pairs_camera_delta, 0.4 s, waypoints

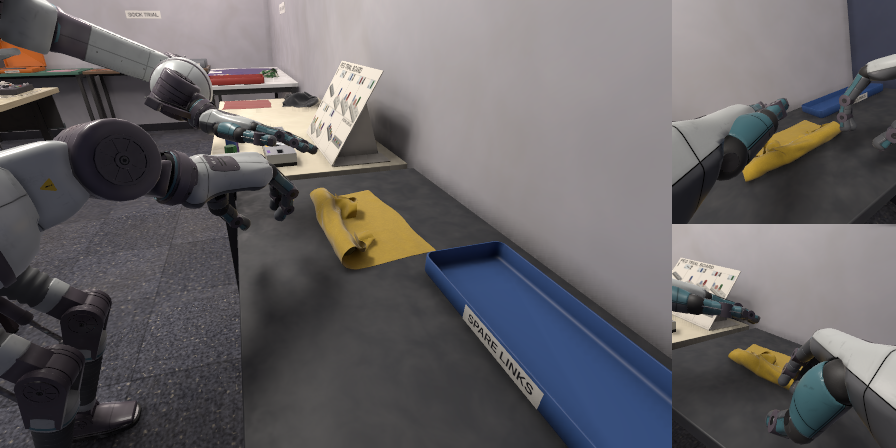R -129 -16 578, 10 54 83, 84 -49 22, 38, tips 26 31 153, 30 91 155, 6 88 155. L -167 -95 721, 31 94 12, -95 29 14, 35, tips 73 -128 92, 37 -177 120, 6 -189 126. Base. Camera 1157, -1 -87 -48

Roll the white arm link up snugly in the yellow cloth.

R: grip=-3 thumb thumb_x=+46 thumb_y=+97 thumb_z=-62 index index_x=+8 index_y=+85 index_z=-33 middle middle_x=+1 middle_y=+94 middle_z=-21 | L: grip=+1 thumb thumb_x=-1 thumb_y=+0 thumb_z=+0 index index_x=+0 index_y=+0 index_z=+0 middle middle_x=+0 middle_y=+1 middle_z=+0 | base forward=+0 left=+0 turn_left=+0.0
